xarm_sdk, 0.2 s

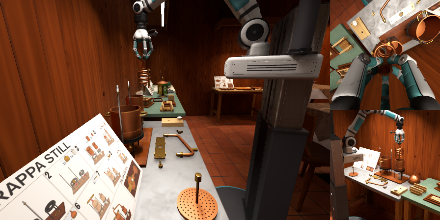R 635 -13 496, 0 0 -100, 90 43 0, 26, tips 0 -21 145, 20 -6 146, 12 18 145, -11 17 145, -19 -7 146. Base. Camera 189 844 425, 33 -91 -26, -94 -34 -2
arm.set_servo_cartesian([634.8, -13.1, 495.7, -180.0, 0.2, 115.3])
arm.set_gripper_position(138)
arm.move_thumb(0.0, -21.2, 145.2)
arm.move_index(20.2, -6.1, 145.7)
arm.move_middle(12.0, 17.7, 145.4)
arm.move_ring(-10.7, 16.8, 145.0)
arm.move_little(-18.8, -6.5, 145.6)
base.move(0.0, 0.0, 0.0)

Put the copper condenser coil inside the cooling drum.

arm.set_servo_cartesian([660.4, 23.2, 500.6, -180.2, -0.1, 115.4])
arm.set_gripper_position(59)
arm.move_thumb(0.0, 4.2, 128.8)
arm.move_index(-14.9, 5.1, 118.4)
arm.move_middle(-6.3, -12.2, 120.4)
arm.move_ring(8.2, -12.2, 120.0)
arm.move_little(14.2, 6.4, 119.6)
base.move(0.0, 0.2, 0.0)
